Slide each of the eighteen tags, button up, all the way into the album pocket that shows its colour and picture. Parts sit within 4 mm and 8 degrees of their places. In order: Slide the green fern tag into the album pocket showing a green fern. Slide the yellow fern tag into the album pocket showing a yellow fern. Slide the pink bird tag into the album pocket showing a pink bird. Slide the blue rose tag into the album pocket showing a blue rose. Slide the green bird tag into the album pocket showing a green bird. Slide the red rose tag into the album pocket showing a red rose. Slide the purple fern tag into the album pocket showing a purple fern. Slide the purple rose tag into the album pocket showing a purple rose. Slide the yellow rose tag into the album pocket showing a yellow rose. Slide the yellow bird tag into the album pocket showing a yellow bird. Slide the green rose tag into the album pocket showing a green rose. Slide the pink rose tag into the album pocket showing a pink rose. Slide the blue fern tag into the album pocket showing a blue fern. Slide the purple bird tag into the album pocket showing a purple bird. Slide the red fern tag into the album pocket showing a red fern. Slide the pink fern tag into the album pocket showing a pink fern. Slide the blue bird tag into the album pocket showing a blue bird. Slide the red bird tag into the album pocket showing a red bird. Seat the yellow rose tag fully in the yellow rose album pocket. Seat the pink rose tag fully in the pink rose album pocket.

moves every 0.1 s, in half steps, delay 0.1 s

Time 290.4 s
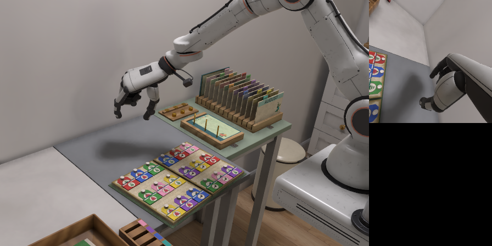C530 R474675565485598515404489474046t521520677i521613677m509562605r486557594l470556585e578552518

R513510475t501511480i502489481
R521518461t501506485i502490488
R529526447t500503491i501490496
R534534434t501506496i501491499
R537538424500498500500t501512497i501489500
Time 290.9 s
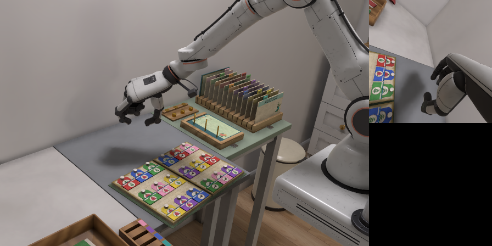C530 R478679557485598515404489474027t523530658i524596657m509562605r486557594l470556585e579549515

R539540421i501495500
R540540422t501506499i501495500
R539538423498498499500t501506500
R538540423t500496500i500499500
R537540424500498500500t500501499i500495498m500500498r500500498l500500498
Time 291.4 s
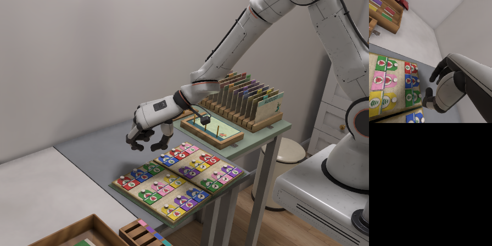C530 R489691534485598514404489473008t524544655i526586657m509561605r486557594l470556585e579546509

R537542424t500502500i500499500m499500500r500500501l500499500
R533542436t500507500r500500501
R527542451498498499500t500503500i500499500r500500501l500500501
R519538465t501505498i501495498m500500497r500500497l501501497
R511530479t500499500i499500500m500501501r499500500l501501500
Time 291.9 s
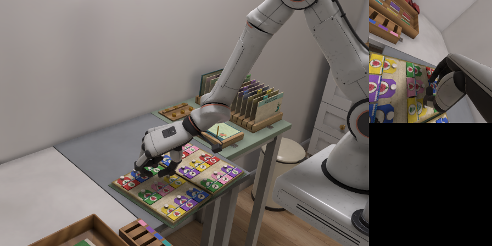C530 R497703517485598514405490472004t524547654i526584656m508561605r486557594l469555585e574547504

R506520489t500501501i499502501r500500501
R505510496
R503502499i500501500m500500501
hold
hold
Rt500502500i500498500
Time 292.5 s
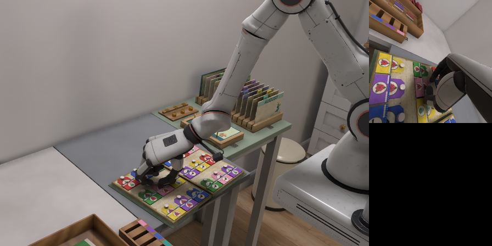C530 R498707515485598514405490471004t525549655i525585657m509562606r486557594l470556585e571551505

Rt500505500i501495500
R504498502
Rt500504500i501495500
Rt500504500i500495500
Rt500500499i500498499
R503500499t501505496i501494496m500500497r500500497l500500497
Rt502510494i502490494m500499495r500500496l500500496
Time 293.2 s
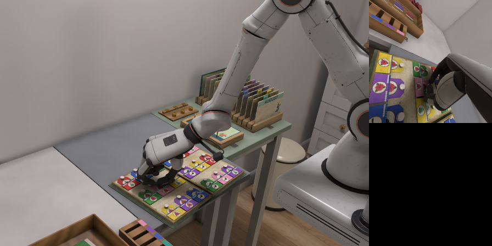C530 R498707515485598514405490471000t524553656i526580658m509562605r486557594l470556585e571550505

Rt502512494i502489494r500500496l501500496
R503498499502502501500t501513494m500500495r500500496l501501496
R504498500501504503500t501510495i501491495m500500495r500500496
Rt500506497i500494497r500500496l501501497
R505498498m500500496r499501496l500501497
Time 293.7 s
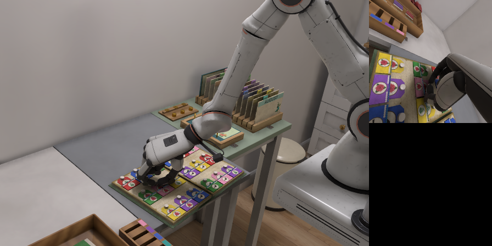C530 R498707515485598514404489473000t524552655i526580657m509561598r486557588l470557579e571550504

Rt501506497m500500496r499501496l500501497
R504498497m500500496r500501496l500501497
R504498497m500501496r500501497l500501497
hold
Rm500502498r499502498l500501498
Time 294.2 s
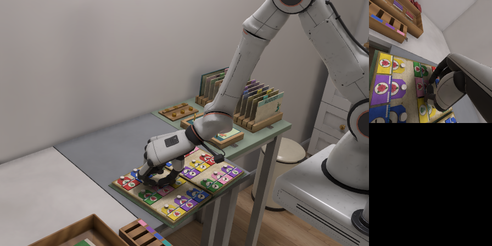C530 R499707514485598514404489473000t524552655i526580657m509561592r486558582l469558574e571550504

hold
Rt501505498i501495498m500501499
R502496501t500502499i500498499r500499500l500500501
Rt500499500i500501500m500499501r500499501
R502496501m500499501
R503494499t500498500i500502500
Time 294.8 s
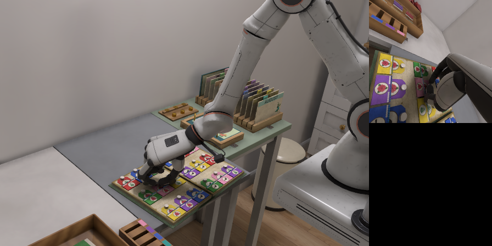C530 R499707514485598514404489473000t524552655i526580657m509564589r486559580l469559573e571550504

R503486499t500494500i499506500m500499505r500499503l501498503
R503474499t500489501i499511500m500499508r500499506l500499504
R502454501t499485500i498515499m500499510r500499505l501497507
R503438504t498484503i497516502m500500509r500502506l501499505
R501418507t496484512i497516513m500501506r500501505l500501504
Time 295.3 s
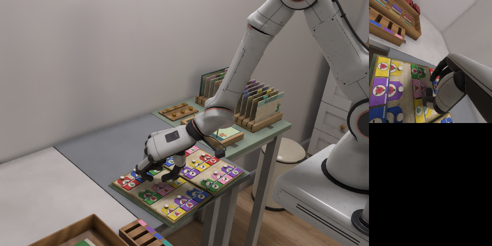C530 R499701514484598514404489473014t524541655i525592657m509561598r486558586l469557578e575546502

R498402512t498486518i498515520m500501504r500501504l501500502
R492400527t500490516r500500503l500500502
R485410544t502495509i500503507r500499502
R474442568t501499503i500500502l500499502
R466476588t500500501r500499501l501499501
